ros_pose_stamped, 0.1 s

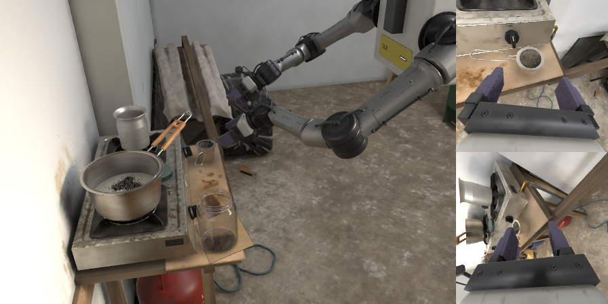R 577 -255 149, 83 12 -54, -34 -67 -67, 56. L 630 -72 112, 78 -33 -53, -39 -92 0, 94. Base. Camera 781 1258 823, -10 -86 -51, -99 14 -5
right_pose: {position: {x: 0.5766, y: -0.2551, z: 0.1488}, orientation: {x: -0.815, y: 0.329, z: -0.412, w: 0.242}}
right_gripper: {position: 0.0560}
left_pose: {position: {x: 0.6295, y: -0.0716, z: 0.1123}, orientation: {x: 0.858, y: -0.174, z: 0.474, w: 0.095}}
left_gripper: {position: 0.0940}
base: {forward: 0.0000, left: 0.0000, turn_left: 0.000}

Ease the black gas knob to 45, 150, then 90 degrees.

right_pose: {position: {x: 0.5763, y: -0.2550, z: 0.1488}, orientation: {x: -0.815, y: 0.328, z: -0.412, w: 0.242}}
left_pose: {position: {x: 0.6292, y: -0.0715, z: 0.1126}, orientation: {x: 0.857, y: -0.174, z: 0.475, w: 0.096}}
